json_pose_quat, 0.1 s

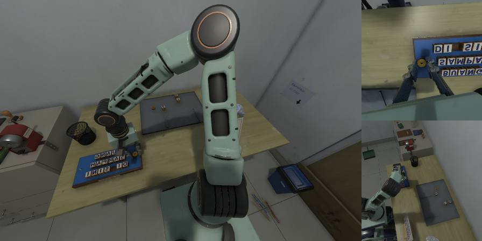R 311 257 55, 0 0 -100, -21 98 0, 25. Base. Camera -5 114 603, 63 -18 -76, -28 -96 0
{"arm": {"position": [0.311, 0.257, 0.055], "rotation": [0.001, -0.107, 0.994, 0.001], "gripper": 0.025}, "base": [0.000, 0.000, 0.000]}

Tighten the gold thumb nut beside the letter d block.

{"arm": {"position": [0.311, 0.256, 0.055], "rotation": [0.001, -0.106, 0.994, 0.000], "gripper": 0.000}}
